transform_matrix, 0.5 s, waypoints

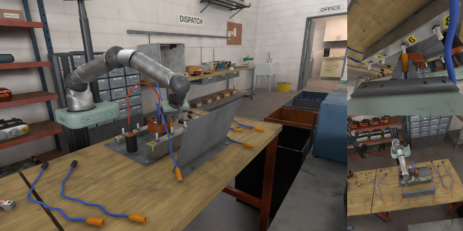R 617 172 153, -53 30 -79, -50 -87 0, 15. Base. Camera 1250 -479 444, -66 69 -29, 73 68 -5
matrix: 0.686 -0.495 -0.533 0.617 -0.393 -0.869 0.301 0.172 -0.612 0.003 -0.791 0.153; gripper: 0.015
base: 0.000 0.000 0.000

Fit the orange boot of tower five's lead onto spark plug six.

matrix: 0.688 -0.501 -0.525 0.616 -0.407 -0.865 0.293 0.172 -0.601 0.012 -0.799 0.128; gripper: 0.000
